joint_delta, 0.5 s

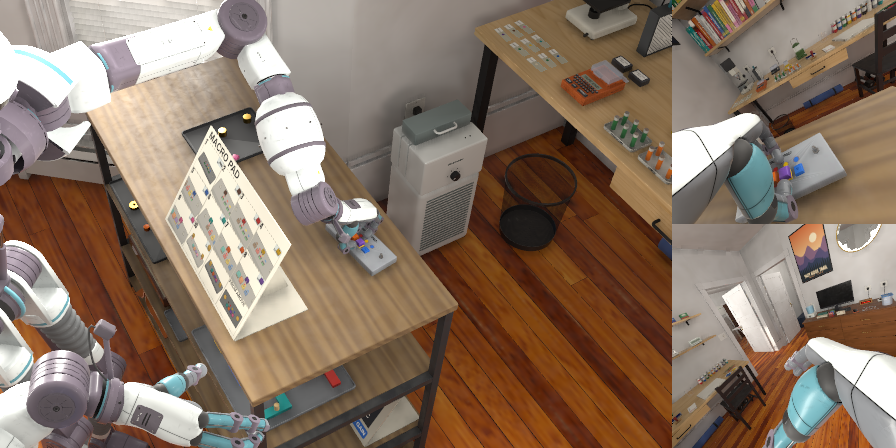R joints 49 71 -13 123 -114 61 -91, 653 -322 511, 41 70 -58, 88 -48 4, 119, tips 21 -14 152, 30 130 154, 6 130 155. L joints 99 57 -120 103 41 -78 124, 661 440 32, 4 6 -100, -50 -86 -7, 16, tips 24 -31 133, 26 -80 135, 9 -55 83. Torso joints 552. Base. Camera 990 -926 1702, -18 63 -75, 95 30 2

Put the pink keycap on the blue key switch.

R499500500500500500500500t500500500 L505504503505503495495498t500497500i500497500m500500509 B500500500
